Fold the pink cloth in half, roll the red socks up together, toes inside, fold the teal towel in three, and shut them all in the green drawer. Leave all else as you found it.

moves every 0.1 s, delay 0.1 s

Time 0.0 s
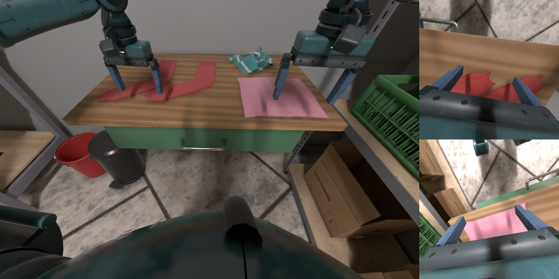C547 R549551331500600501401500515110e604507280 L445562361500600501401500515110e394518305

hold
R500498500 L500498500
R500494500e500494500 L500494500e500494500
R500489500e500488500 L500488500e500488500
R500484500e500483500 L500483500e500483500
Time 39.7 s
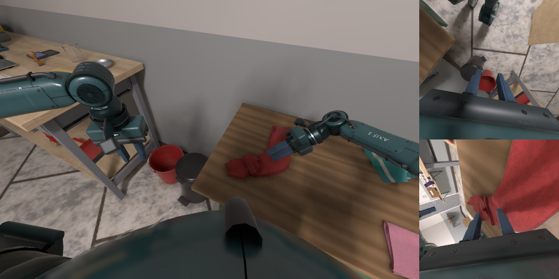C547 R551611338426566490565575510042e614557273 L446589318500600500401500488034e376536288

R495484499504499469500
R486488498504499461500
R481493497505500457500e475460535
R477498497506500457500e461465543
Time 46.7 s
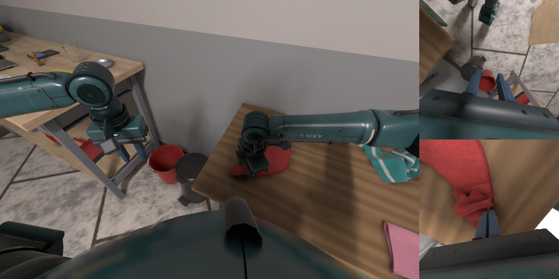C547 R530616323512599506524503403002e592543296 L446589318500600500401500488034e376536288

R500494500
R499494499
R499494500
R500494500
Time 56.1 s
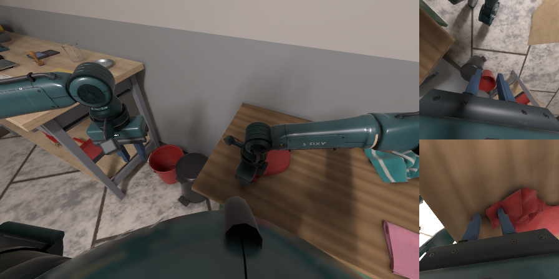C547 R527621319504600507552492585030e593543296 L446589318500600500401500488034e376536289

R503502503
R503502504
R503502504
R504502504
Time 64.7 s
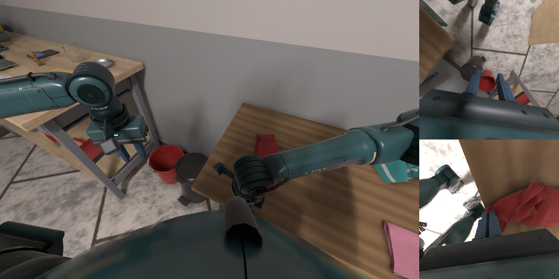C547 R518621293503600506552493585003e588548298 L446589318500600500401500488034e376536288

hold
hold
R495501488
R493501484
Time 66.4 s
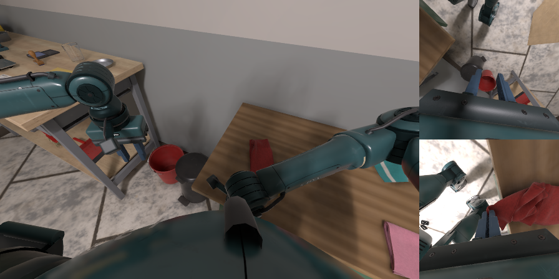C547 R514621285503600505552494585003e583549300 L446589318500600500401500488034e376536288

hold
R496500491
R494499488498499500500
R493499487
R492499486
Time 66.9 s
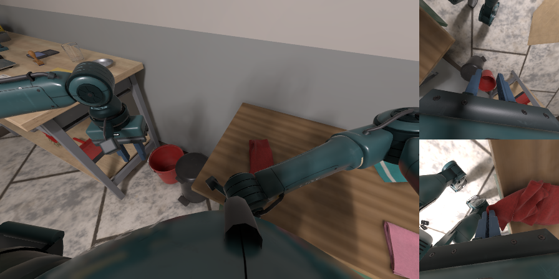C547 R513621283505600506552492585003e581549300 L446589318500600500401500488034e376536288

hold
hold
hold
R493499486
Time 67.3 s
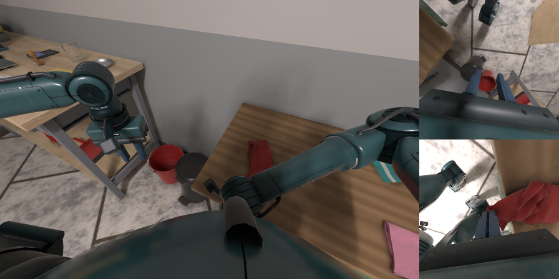C547 R513621283505600507553492585003e580550301 L446589318500600500401500488034e375536288

R492499482496498503500
R494499486498498502500
R496500492
hold
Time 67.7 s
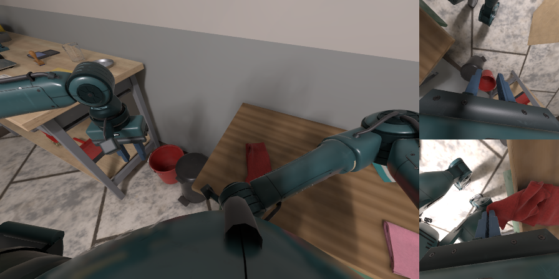C547 R510621277502600503551496586003e578552301 L446589318500600500401500488034e376536288

hold
hold
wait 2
R500500500
L504501501501500500506
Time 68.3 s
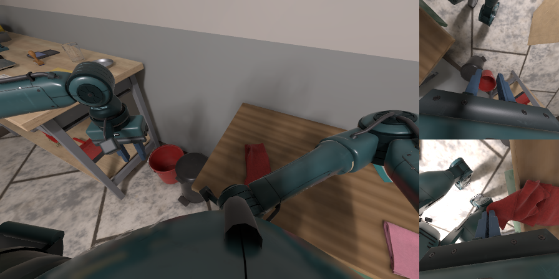C547 R510621277502600503551496586003e578552301 L446589318500600500401500488034e376536288

L512503504502501500500
L524506508503502499500
L537509513504503498500
L547511517506504498500
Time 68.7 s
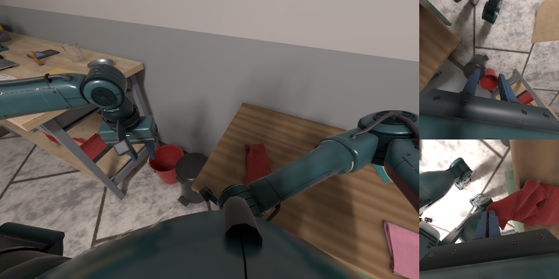C547 R510621277502600503551496586003e578552301 L456591321502600504400502491040e382537297

L551512518507504498500
L553513518508504498500e544503535
L553513519508504498500
L553512520508504498500
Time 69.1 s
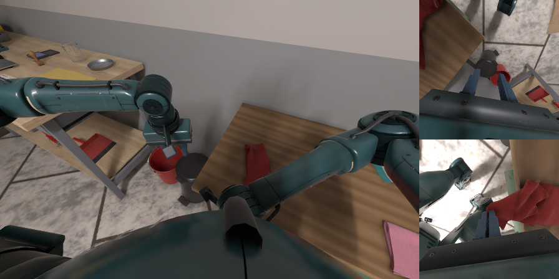C547 R510621277502600503551496586003e578552301 L478597329504599515400504497040e401539312

L553513519508504498500
L553513518508505499500
L553513519508505499500e548507515
L553513519508504498500e548506511
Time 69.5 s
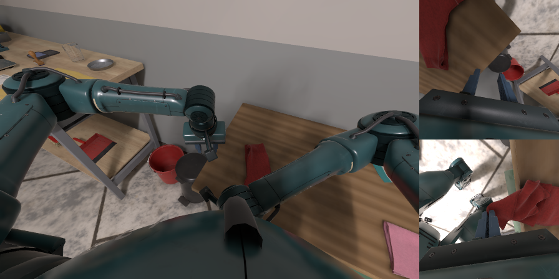C547 R510621277502600503551496586003e578552301 L501603337507596525400506505040e422543321

L553512519508504498500e550505508
L552512519508504499500
L550511518508504499500
R500500500 L542510515506503499500
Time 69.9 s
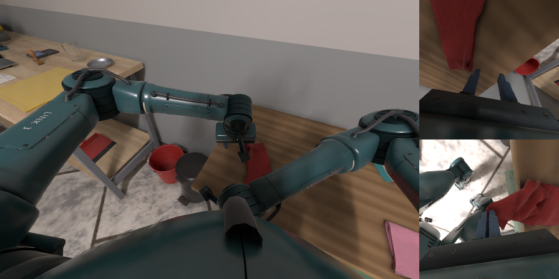C547 R510620277502600503551496586003e578551301 L524607344510593536401506511040e443545323

L529507511504502499500
L516504507503502499500
L506501504
L501500502501500500500
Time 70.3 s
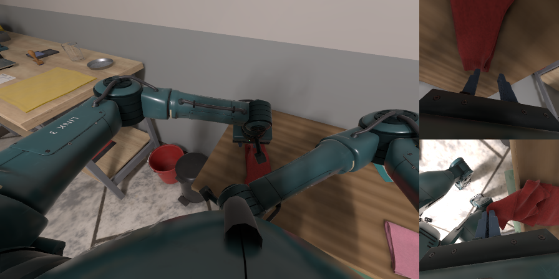C547 R510620277502600503551496586003e578551301 L532609347511591539401506514040e451547322

hold
L500500500
L501503500
L502508500
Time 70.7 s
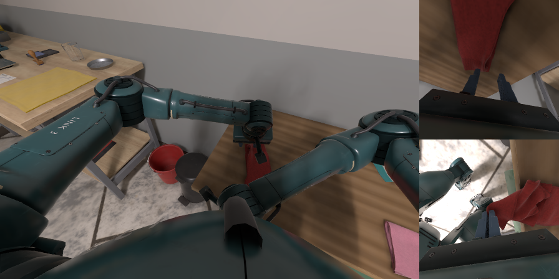C547 R510620277502600503551496586003e578551301 L532609348511591540401506514040e452547322

L503514499
L504520499
L503521499e506508497
L501518500
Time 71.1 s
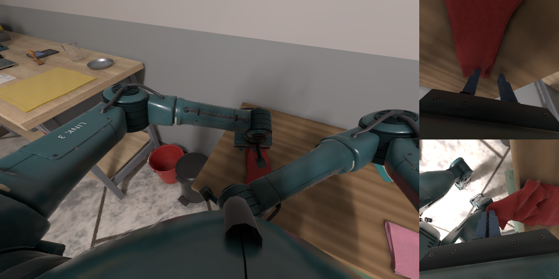C547 R510621277502600503551496586003e578552301 L534617347511591540401506514040e454551321

L501513500
L500509500
L500504500
hold
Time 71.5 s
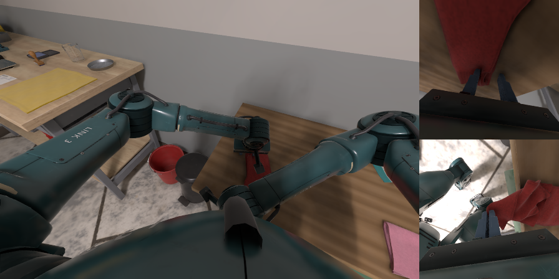C547 R510621277502600503551496586003e578552301 L534621348511591540401507514040e454554321

L500503500
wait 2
L501503500499500500460
L503503499
L505503499
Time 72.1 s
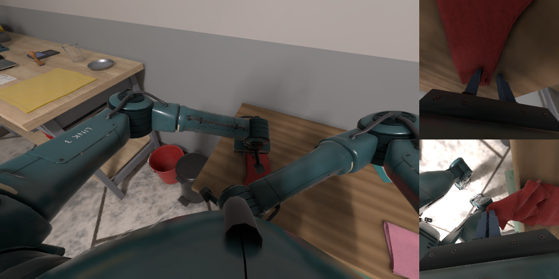C547 R510621277502600503551496586003e578552301 L535621347513591539401508514026e455554321

L505503499
L504503500
L504504500
L504504499500500501500
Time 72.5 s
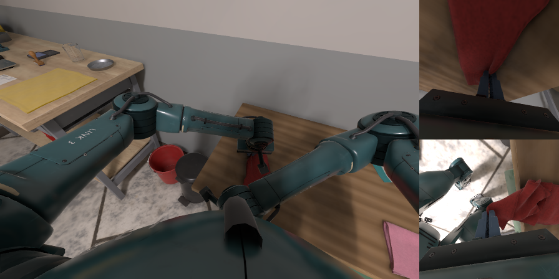C547 R510621277502600503551496586003e578552302 L538621347512591540401507514004e457554320

hold
hold
hold
R501498503 L502501503
R503495506 L503498507
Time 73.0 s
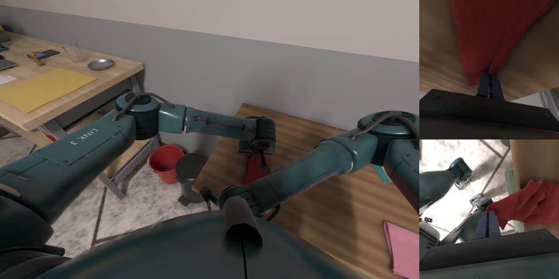C547 R510621277502600503551496586003e578552301 L538621347512591540401507514004e459554320

R505493512 L506496514499500501500
R507494517 L509494519
R509496522 L510495523
R511498525500500501500 L511498526
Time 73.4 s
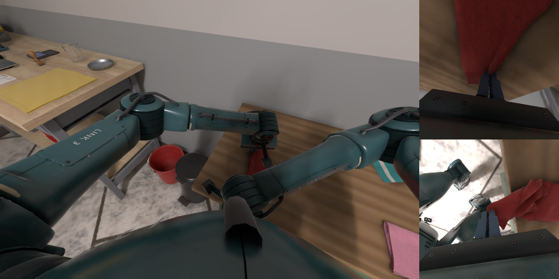C547 R513619283502600503550496586003e583548300 L541619353511592539401506514004e463553318

R511499525 L511500526
R510500523 L511501524
R507500518 L508501518
R505500512 L505501511
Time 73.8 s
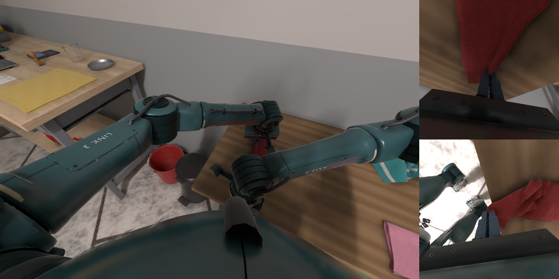C547 R517618293502600503550496586003e589546298 L545619364511592539401506513004e471554315

R503500506 L502500506
hold
hold
hold
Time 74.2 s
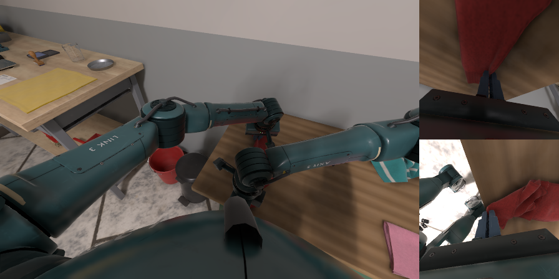C547 R518618295502600503550496586003e590546297 L546619366511591539401506514004e473555314

L500500500500500500536
hold
hold
hold
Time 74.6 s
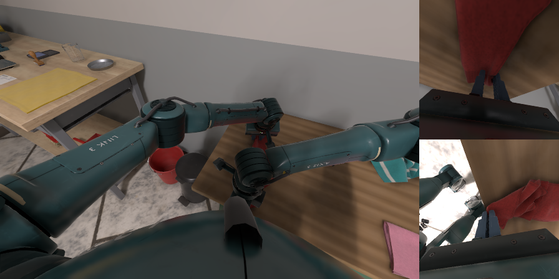C547 R518618295502600503550496586003e590546297 L546619366511591539401506514028e473555314

hold
hold
hold
L500499500
L500496500
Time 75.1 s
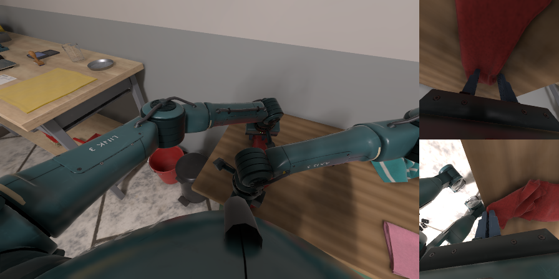C547 R518618295502600503550496586003e590546297 L546619366511591539401506514040e473555314

L498492500
L495486498e489489506
L491479495499500500500
L483475490495500501500
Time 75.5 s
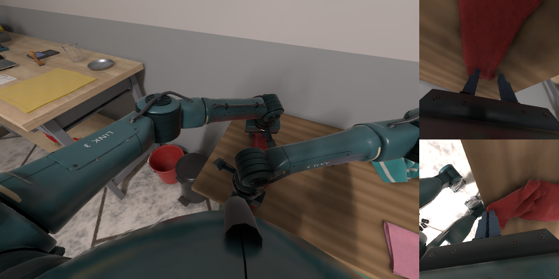C547 R518618295502600503550496586003e590546297 L544613365511592539401506514040e468551317

L471475484489500503500
L458477480484500505500
L449478477480500506500e459488510
L443480475479500506500e456490508
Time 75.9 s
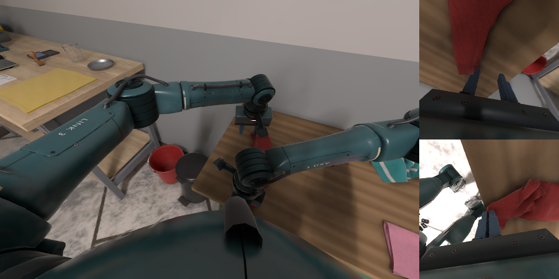C547 R518618295502600503550496586003e590546297 L528603357505598518401503513040e453545322

L442482474483500505500e452493505
L442486473488500504500e447495501
L442488472e444497497
L443490472e439496491
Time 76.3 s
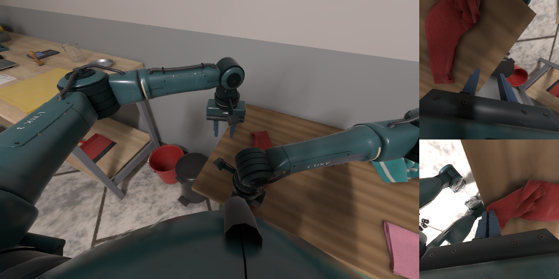C547 R518618295502600503550496586003e590546297 L503596345501600501401500512040e430543323

L444490472e442494487
Re498498501 L444490472
L443491472
L443491472
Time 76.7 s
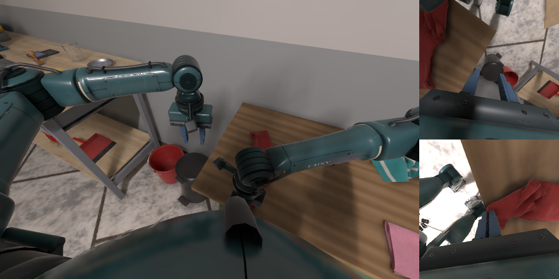C547 R518618295502600503550496586003e590545297 L479592334501600501401500512040e405540315

L444494472
L445494473
L446496474
L454498477
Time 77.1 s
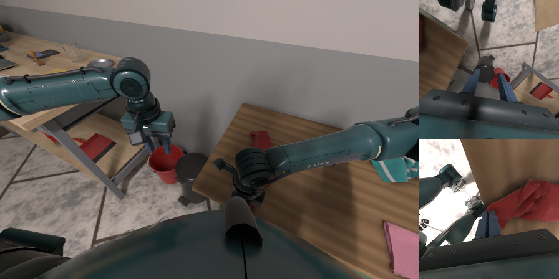C547 R518618295502600503550496586003e590545297 L455589322501600501401501512040e383539298

L467499483
L480499490
L492500496
hold
